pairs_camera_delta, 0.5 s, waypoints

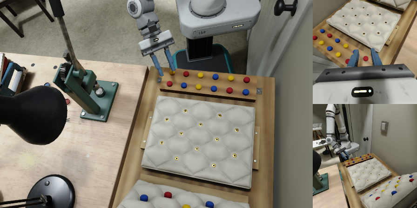R 36 -117 786, 39 89 22, -91 41 -8, 34. Camera 738, -16 -43 -89

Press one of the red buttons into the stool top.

position x=+4 y=+16 z=+27 rotation rx=+3.7 ry=+1.4 rz=-0.7
